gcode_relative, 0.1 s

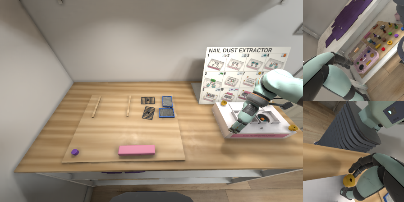R 407 -351 883, 1 1 -100, -65 76 0, 33, tips 13 17 105, 20 62 105, 6 62 106. L 70 331 469, 0 0 -100, -100 0 0, 81, tips 13 10 103, 18 -89 104, 3 -89 105. Base. Head 0 38. Camera 174 0 1311, 66 0 -75, 0 -100 0

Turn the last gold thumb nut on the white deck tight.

T1 G91 G1 X0.0 Y0.5 Z0.6 A0.0 B0.0 C0.0 S31.3
T1 M100 (thumb) 0.1 1.9 0.0
T1 M100 (middle) 0.0 -2.1 0.0
